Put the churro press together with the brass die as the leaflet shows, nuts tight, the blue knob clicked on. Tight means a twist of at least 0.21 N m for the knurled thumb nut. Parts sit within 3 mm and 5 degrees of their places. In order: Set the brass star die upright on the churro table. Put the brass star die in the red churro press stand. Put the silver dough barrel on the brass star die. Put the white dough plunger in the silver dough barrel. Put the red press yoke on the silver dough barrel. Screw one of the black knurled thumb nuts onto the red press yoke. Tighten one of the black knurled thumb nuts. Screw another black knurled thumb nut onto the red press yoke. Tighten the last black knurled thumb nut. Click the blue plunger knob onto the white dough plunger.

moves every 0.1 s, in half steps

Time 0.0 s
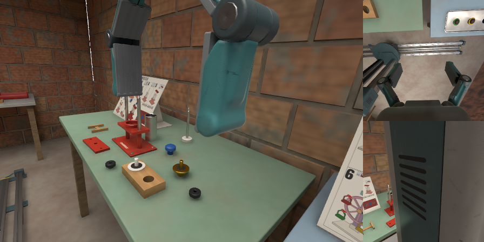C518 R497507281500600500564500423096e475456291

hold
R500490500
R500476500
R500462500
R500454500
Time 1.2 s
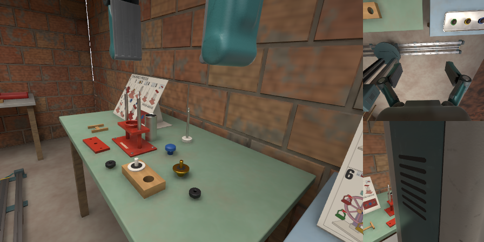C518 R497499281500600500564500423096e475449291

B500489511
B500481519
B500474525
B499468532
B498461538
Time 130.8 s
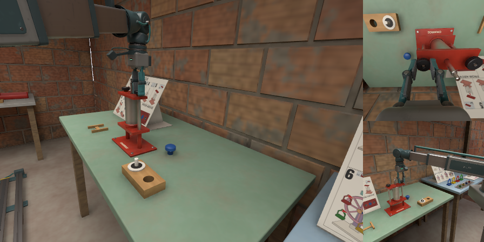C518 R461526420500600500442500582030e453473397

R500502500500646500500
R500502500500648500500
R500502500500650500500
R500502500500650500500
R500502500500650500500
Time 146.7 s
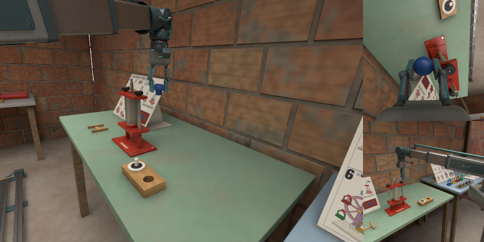C518 R478521421501600500408500461041e468468398

R396416541501498502500
R394420542501498502500
R398430540
R407448537500498500500
R425474528500498500500
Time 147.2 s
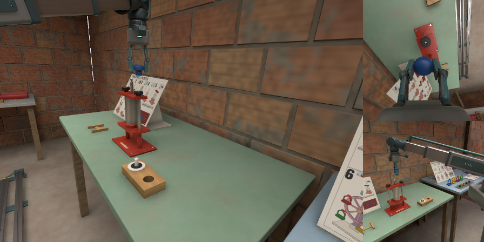C518 R460506428500600500408500460041e451455406

R452500518
R475514509
R490514504501498502500
hold
hold
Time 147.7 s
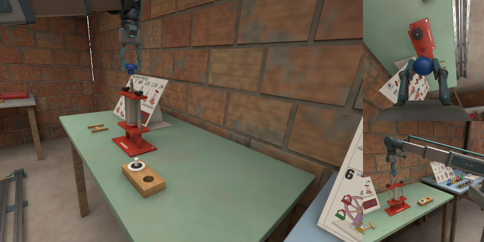C518 R452506432500600500409500459041e446455408

hold
R501508502
R500514504
R500522504
R501524502
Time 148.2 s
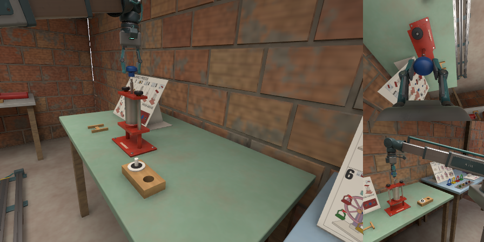C518 R452508432500600500409500459041e446457408

R500526500
R500524500
R500522500
R500520500
R500514500
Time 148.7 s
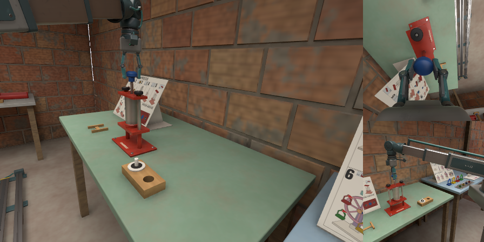C518 R452513432500600500409500459041e446461408

hold
hold
R501512502
R500518500
R500524500
R500530500
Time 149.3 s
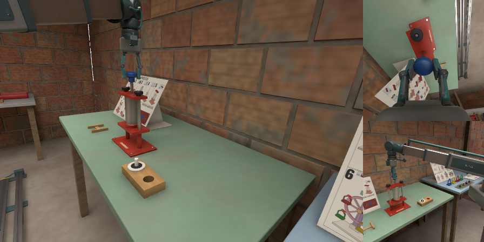C518 R452513432500600501409500459041e446462408

hold
R499528503
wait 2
R501520502
R501510502
R501494502
R501478502
